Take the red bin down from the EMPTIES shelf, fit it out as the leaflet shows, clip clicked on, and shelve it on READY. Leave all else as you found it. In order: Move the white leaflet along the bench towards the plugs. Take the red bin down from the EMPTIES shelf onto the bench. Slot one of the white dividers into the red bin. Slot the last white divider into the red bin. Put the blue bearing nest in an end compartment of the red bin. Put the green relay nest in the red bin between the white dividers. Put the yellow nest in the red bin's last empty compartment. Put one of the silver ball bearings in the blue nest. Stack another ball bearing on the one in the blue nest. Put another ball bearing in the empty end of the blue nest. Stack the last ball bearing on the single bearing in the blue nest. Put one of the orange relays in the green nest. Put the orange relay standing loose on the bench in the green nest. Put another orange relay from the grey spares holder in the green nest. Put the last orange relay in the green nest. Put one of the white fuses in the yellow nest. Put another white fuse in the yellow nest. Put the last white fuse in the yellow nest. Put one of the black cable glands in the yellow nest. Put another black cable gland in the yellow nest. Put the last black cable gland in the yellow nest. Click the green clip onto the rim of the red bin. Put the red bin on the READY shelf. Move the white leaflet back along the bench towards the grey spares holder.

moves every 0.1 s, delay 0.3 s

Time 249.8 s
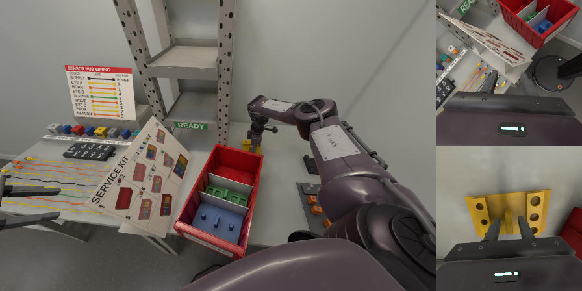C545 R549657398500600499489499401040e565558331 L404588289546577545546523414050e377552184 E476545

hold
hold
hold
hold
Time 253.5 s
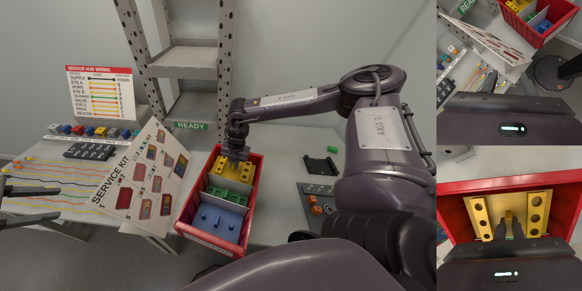C545 R517639352500600499594499467014e578536325 L404588289546577545546523414050e377552184 E476545

R501520499
R501514499
R501512499
R501511499
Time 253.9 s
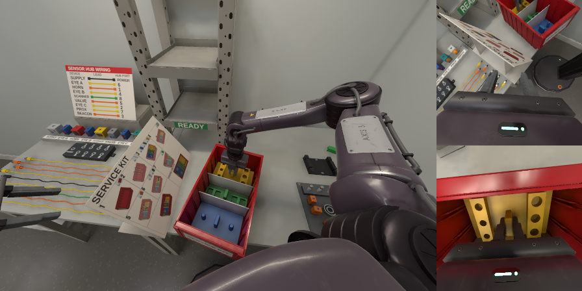C545 R517652352500600499594499466014e577545327 L404588289546577545546523414050e377552184 E476545

R501506499
R501501499
hold
hold
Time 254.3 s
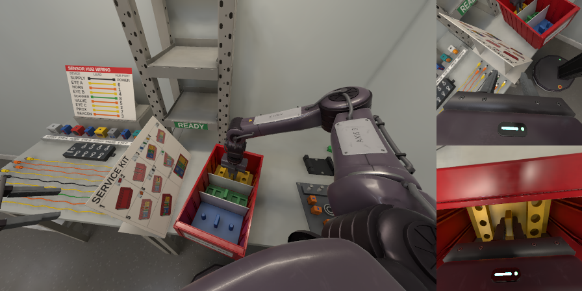C545 R517657352500600500594500467014e576549328 L404588289546577545546523414050e377552184 E476545

hold
hold
R501500500
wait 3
R501500499499500500516
hold
hold
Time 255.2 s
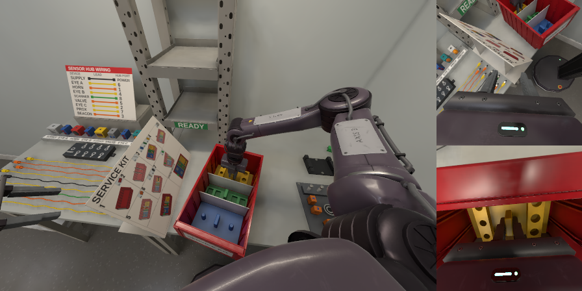C545 R517657353500600500594500466014e576549328 L404588289546577545546523414050e377552184 E476545

hold
R501500500500500500500
hold
R501489499 L501493499
R501472499 L501483499
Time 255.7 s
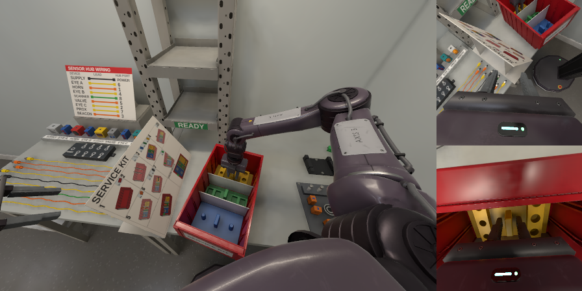C545 R517658352500600499594500467030e575549328 L404588289546577545546523414050e377552184 E476545

R501460499 L501480499
R501457499 L501485499
R500458499e504480495 L501491499
R500458499
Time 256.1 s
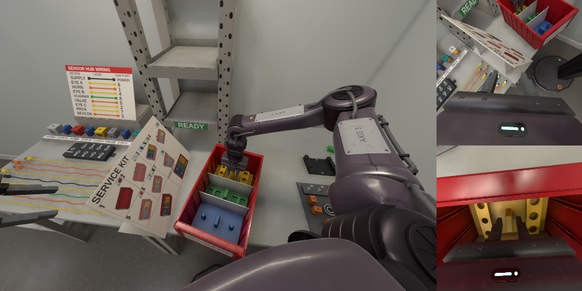C545 R517652352500600500594500466030e577547327 L404585289546577545546523414050e377552185 E476545

R500460499
R500465499
R501473499e499484496
R501482499e496484497
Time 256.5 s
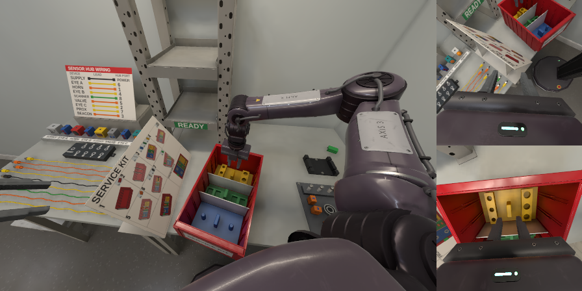C545 R517633352500600500594500467030e581539324 L404580289546577545546523414050e376551186 E476545

R501490499e495490499
hold
hold
hold
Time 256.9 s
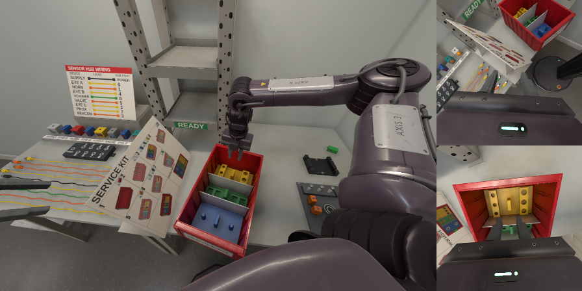C545 R517621352500600500594500467030e582532322 L404580289546577545546523414050e376551187 E476545

hold
L502499499
R501499499 L502499500
hold
hold
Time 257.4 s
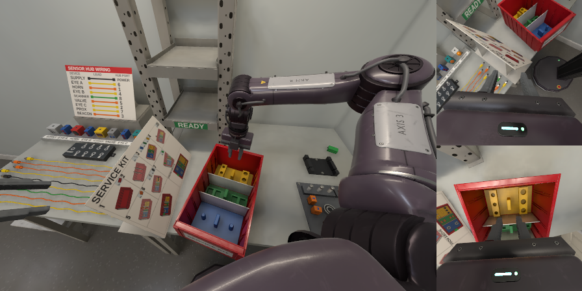C545 R517620352500600499594500467030e581531322 L404580289546577545546523414050e376551186 E476545

hold
B500501497
B501502490
B502504479
B503506467
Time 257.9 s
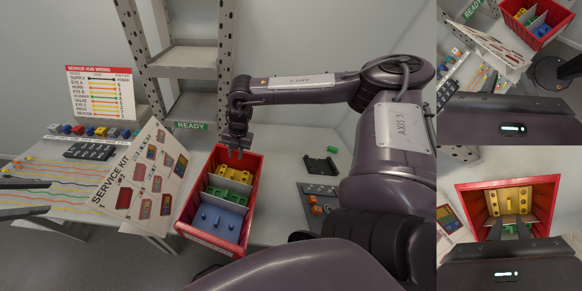C545 R517620352500600499594500467030e581531322 L404580289546577545546523414050e376551187 E476545

B504508457
B505510448
B506511440
B507512434
